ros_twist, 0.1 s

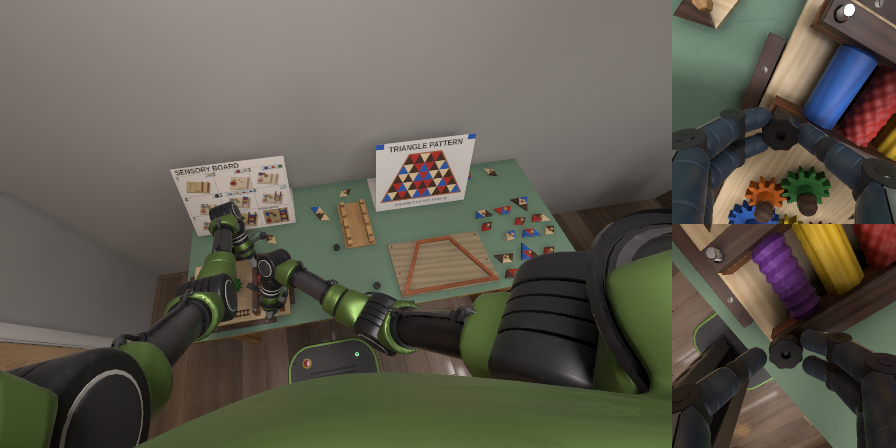R 328 155 92, 2 1 -100, 88 -48 1, 27, tips 0 -23 145, 12 21 146, -12 22 147. L 518 241 80, 2 0 -100, -94 -35 -2, 19, tips 0 18 144, 12 -18 146, -12 -19 145. Base. Camera 99 -8 1025, 48 -8 -87, -16 -99 0

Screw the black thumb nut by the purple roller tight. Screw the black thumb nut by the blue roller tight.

right_twist: {linear: {x: 0.002, y: 0.006, z: -0.015}, angular: {x: -0.03, y: 0.00, z: -1.64}}
right_gripper: {position: 0.020}
right_thumb: {thumb_x: 0.000, thumb_y: 0.000, thumb_z: 0.000}
right_index: {index_x: 0.000, index_y: 0.000, index_z: 0.000}
right_middle: {middle_x: 0.000, middle_y: 0.000, middle_z: 0.000}
left_twist: {linear: {x: 0.004, y: -0.005, z: 0.062}, angular: {x: 0.02, y: -0.03, z: 1.64}}
left_gripper: {position: 0.006}
left_thumb: {thumb_x: 0.000, thumb_y: 0.058, thumb_z: 0.023}
left_index: {index_x: 0.000, index_y: -0.048, index_z: 0.014}
left_middle: {middle_x: 0.000, middle_y: -0.049, middle_z: 0.014}
cmd_vel: {linear: {x: 0.000, y: 0.000}, angular: {z: 0.00}}
